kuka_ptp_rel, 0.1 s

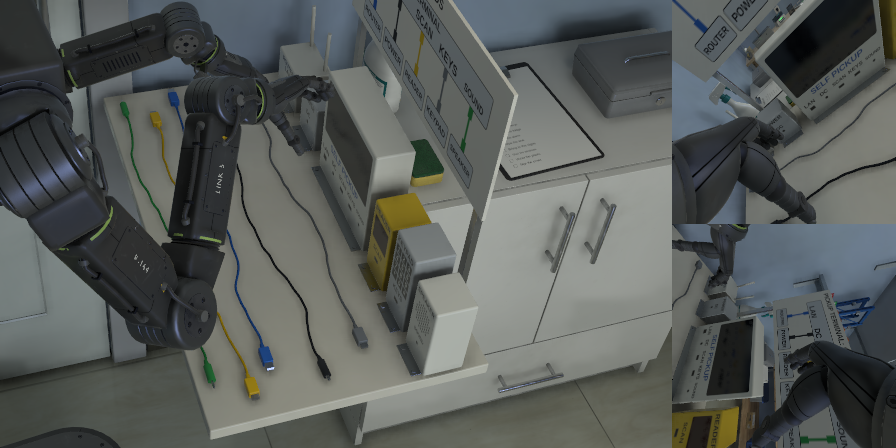R joints 23 10 -44 122 -10 -76 -7, 512 -8 1162, 61 -24 -76, 63 72 28, 81, tips 13 -10 103, 18 89 104, 3 90 105, -10 90 102, -24 88 86. L joints 5 20 -6 105 14 -71 11, 507 257 985, 0 0 -100, -100 0 0, 81, tips 13 10 103, 18 -89 104, 3 -89 105, -11 -90 102, -24 -88 86. Torso joints 929. Base. Camera -84 -1143 2263, 35 60 -72, 90 -42 9

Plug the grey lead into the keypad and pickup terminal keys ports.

R: PTP_REL {A1 -4.51, A2 -1.86, A3 3.22, A4 0.50, A5 -3.53, A6 0.28, A7 -3.97}
